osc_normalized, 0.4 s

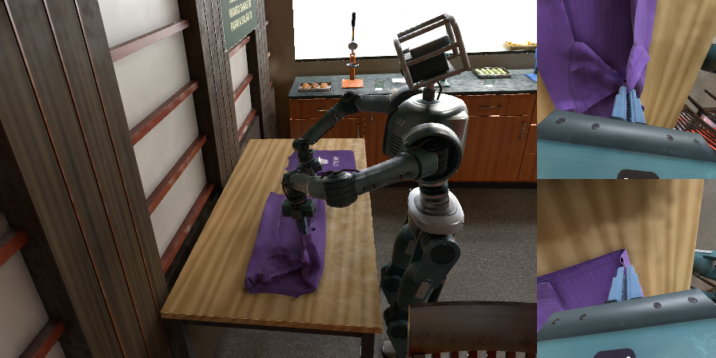R 424 -303 873, -32 0 -95, -95 -1 32, 4. L 442 162 938, -13 1 -99, -98 17 13, 4. Base. Camera 296 1410 1811, 18 -87 -46, -98 -16 -7

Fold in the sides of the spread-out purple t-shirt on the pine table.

[0.105, 0.006, -0.051, -0.009, 0.083, -0.001, 1.00, 0.247, 0.003, -0.124, -0.019, 0.027, -0.159, 1.00, 0.000, 0.000, 0.000]
